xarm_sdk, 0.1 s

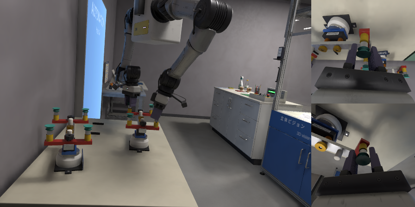R 141 68 195, 0 -1 -100, 34 -94 0, 30. L 123 350 200, 22 -15 -96, 57 82 0, 30. Base. Camera 599 1258 439, -45 -87 -18, -89 44 10
right.set_servo_cartesian([140.9, 68.1, 195.1, 179.7, 0.2, 19.9])
right.set_gripper_position(274)
left.set_servo_cartesian([122.6, 350.3, 200.4, 180.0, 15.5, 145.2])
left.set_gripper_position(269)
base.move(0.0, 0.0, 0.0)

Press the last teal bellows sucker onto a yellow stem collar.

right.set_servo_cartesian([140.9, 68.3, 193.8, 179.8, 0.2, 19.9])
right.set_gripper_position(2)
left.set_servo_cartesian([122.7, 350.4, 199.0, 180.1, 15.5, 145.2])
left.set_gripper_position(0)
base.move(0.1, 0.1, 0.0)
